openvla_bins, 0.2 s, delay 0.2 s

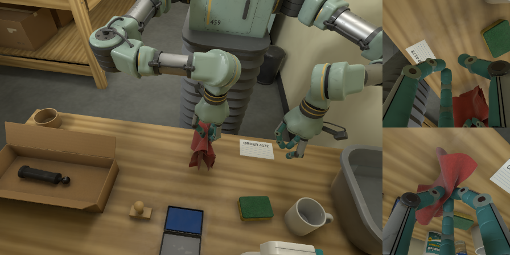R 51 21 681, -6 65 76, 100 9 0, 8, tips 0 -11 148, 9 9 147, -8 9 147. L 285 56 652, -7 65 75, -3 75 -66, 16, tips 0 29 147, 9 -5 147, -8 -5 146. Camera 676, 6 -65 -75

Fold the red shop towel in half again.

107 132 134 128 128 128 0 128 128 128 128 128 128 128 128 128 128 128 128 128 128 128 29 128 128 128 128 128 128 128 128 128
